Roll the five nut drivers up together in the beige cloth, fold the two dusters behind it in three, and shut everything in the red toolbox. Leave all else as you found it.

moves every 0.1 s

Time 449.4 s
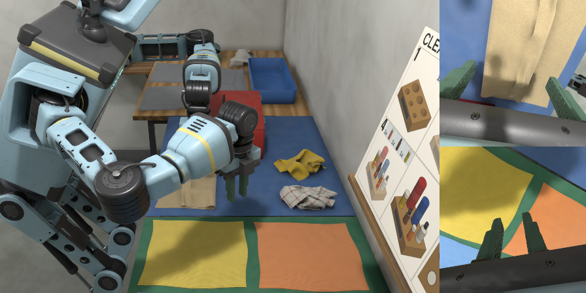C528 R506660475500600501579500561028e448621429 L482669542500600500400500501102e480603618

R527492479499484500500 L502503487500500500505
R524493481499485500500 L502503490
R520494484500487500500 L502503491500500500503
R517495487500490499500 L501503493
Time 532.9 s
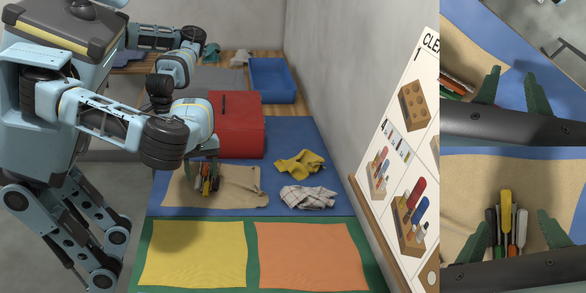C528 R482679527503600495402502483068e466609456 L454675573507600502457501590035e471607645

R491498483496482499500 L504502500501511495500
R490498484496483499496 L505502499502510495500
R490499485496483498500 L505502498502510495500
R490500486496482498496 L505502498501509495500
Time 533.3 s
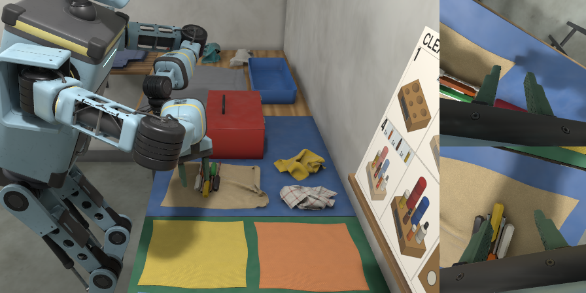C528 R478678519508599490411502454060e464606451 L457676573515599503473501596035e472606643

R490501489496482498500 L504503498501509494500
R490501491496483497496 L504504497501509494500
R489502492496483497500 L504504496501508494500
R489503494496483497496 L504504496501507494500
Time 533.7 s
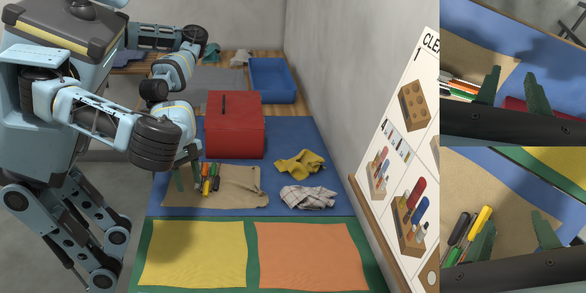C528 R473678515515598487426502432052e462605448 L459677572524597502486501599035e473606640

R489504496496482496500e501496499 L504504495501507494500
R489504497497482495497 L504504495500506494500
R488505499497483495500 L504505494500506494500
R488505501497483495497 L503505493500506493500
